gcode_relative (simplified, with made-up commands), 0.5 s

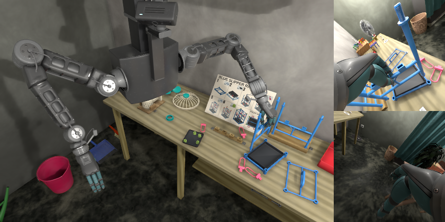R 288 -446 250, 0 0 -100, 100 0 0, 96, tips 15 -12 123, 21 106 124, 4 106 125, -13 107 122. L 463 473 222, 0 1 -100, -99 -12 -1, 5, tips 15 -38 125, 21 -59 126, 4 -58 125, -10 -40 66. Base. Camera 945 -468 1078, -66 40 -63, 54 84 -3

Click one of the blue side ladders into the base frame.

T2 G91 G1 X-1.1 Y-4.5 Z-29.0 A0.0 B0.1 C-3.0 S0.0
